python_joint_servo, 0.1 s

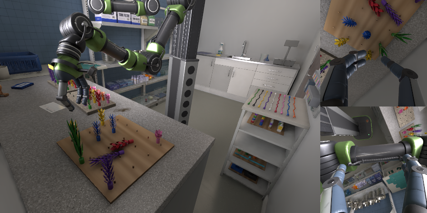R joints 0 79 129 0 111 0, 258 -222 1550, 0 0 -100, 100 0 0, 126, tips 0 -75 146, 12 74 147, -12 74 147. L joints 24 30 89 -20 -85 -152, 614 497 1093, -1 -1 -100, 56 83 -1, 33, tips 0 26 145, 12 -24 147, -12 -25 146. Torso joints 745. Base. Camera 558 1020 1324, -40 -80 -45, -91 41 6
right.servo_j([0.007, 1.387, 2.258, 0.005, 1.941, -0.004])
right.gripper.move(0.126)
right.move_thumb(0.000, -0.075, 0.146)
right.move_index(0.012, 0.074, 0.147)
right.move_middle(-0.012, 0.074, 0.147)
left.servo_j([0.418, 0.527, 1.560, -0.347, -1.481, -2.657])
left.gripper.move(0.033)
left.move_thumb(0.000, 0.026, 0.145)
left.move_index(0.012, -0.024, 0.147)
left.move_middle(-0.012, -0.025, 0.146)
torso.move(0.745)
base.move(0.000, 0.000, 0.000)

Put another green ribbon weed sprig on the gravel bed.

left.servo_j([0.526, 0.614, 1.412, -0.259, -1.374, -2.769])
